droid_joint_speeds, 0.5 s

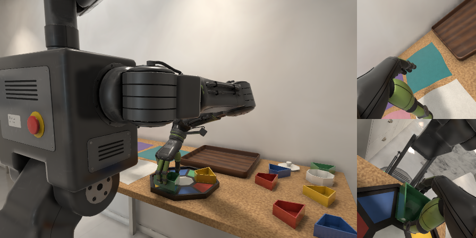R joints 89 17 -110 83 -54 84 63, 374 -51 57, 0 1 -100, -100 9 0, 68, tips 15 5 125, 24 88 125, 7 88 125, -10 43 56, -22 42 51. L joints 55 32 -33 106 37 -102 37, 546 197 210, 0 0 -100, -100 0 0, 96, tips 15 12 123, 21 -106 124, 4 -106 125, -13 -107 122, -28 -104 102. Torso joints 413. Base. Camera -263 -453 386, 86 49 -14, 50 -87 1

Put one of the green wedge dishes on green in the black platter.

[-0.04, -0.01, -0.02, -0.03, -0.03, -0.03, -0.02, 0.44, 0.000, 0.000, 0.000, 0.000, 0.000, 0.000, -0.002, 0.001, 0.002, 0.000, 0.000, 0.000, 0.000, 0.000, 0.000, 0.00, 0.00, 0.00, 0.00, 0.00, 0.00, 0.00, 0.00, 0.000, 0.000, 0.000, 0.000, 0.000, 0.000, 0.000, 0.000, 0.000, 0.000, 0.000, 0.000, 0.000, 0.000, 0.000, 0.000, 0.000, 0.000, 0.000]
